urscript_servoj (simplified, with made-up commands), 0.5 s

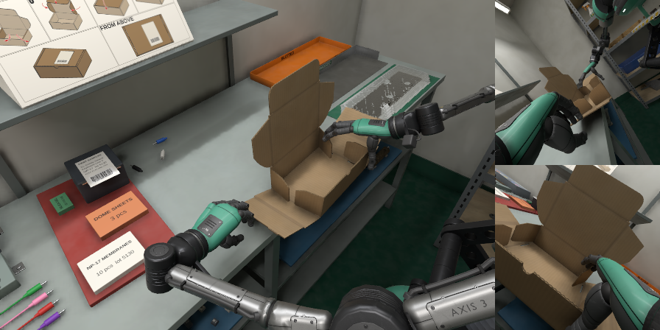R joints 16 60 -49 133 -7 -56 77, 429 -141 849, 33 15 -93, 94 4 34, 96, tips 15 -26 115, 21 119 116, 4 120 117, -12 120 113, -28 115 94. L joints 47 34 -23 48 112 -99 -98, 514 242 875, -4 -58 -82, 5 81 -58, 22, tips 15 -28 125, 20 -65 126, 3 -65 125, -13 -65 122, -28 -68 110. Torso joints 270. Base. Camera 242 602 1470, 43 -61 -67, -83 -55 -3
right: servoj([0.2788, 1.0440, -0.8512, 2.3166, -0.1275, -0.9706, 1.3378])
right: rq_move(0)
right: set_thumb([0.015, -0.026, 0.115])
right: set_index([0.021, 0.119, 0.116])
right: set_middle([0.004, 0.120, 0.117])
right: set_ring([-0.012, 0.120, 0.113])
right: set_little([-0.028, 0.115, 0.094])
left: servoj([0.8266, 0.5974, -0.4100, 0.8367, 1.9533, -1.7319, -1.7103])
left: rq_move(196)
left: set_thumb([0.015, -0.028, 0.125])
left: set_index([0.020, -0.065, 0.126])
left: set_middle([0.003, -0.065, 0.125])
left: set_ring([-0.013, -0.065, 0.122])
left: set_little([-0.028, -0.068, 0.110])
set_torso([0.270])
set_base([0.000, 0.000, 0.0000])

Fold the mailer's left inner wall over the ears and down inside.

right: servoj([0.2784, 1.0430, -0.8535, 2.3015, -0.1152, -0.9550, 1.3385])
right: set_thumb([0.014, -0.025, 0.115])
right: set_index([0.021, 0.118, 0.116])
right: set_ring([-0.012, 0.113, 0.116])
right: set_little([-0.029, 0.117, 0.092])
left: servoj([0.8239, 0.5143, -0.4441, 0.7112, 1.9176, -1.6895, -1.8249])
left: rq_move(195)
left: set_thumb([0.015, -0.028, 0.124])
left: set_index([0.021, -0.066, 0.126])
left: set_ring([-0.013, -0.066, 0.122])
left: set_little([-0.028, -0.067, 0.109])
set_base([0.000, 0.000, -0.0002])
